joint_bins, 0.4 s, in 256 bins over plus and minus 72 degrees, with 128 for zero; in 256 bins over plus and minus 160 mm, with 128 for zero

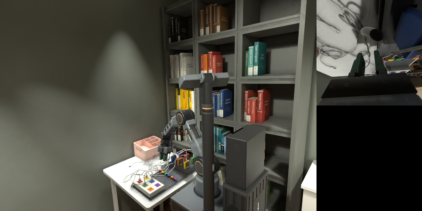R joints 14 31 102 17 53 60, 506 -62 80, -3 25 -97, -100 -9 0, 26. Torso joints 400. Base. Camera -495 832 762, 74 -65 -18, -67 -74 -6

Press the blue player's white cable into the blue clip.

130 132 125 132 131 121 55 128 128 128 128
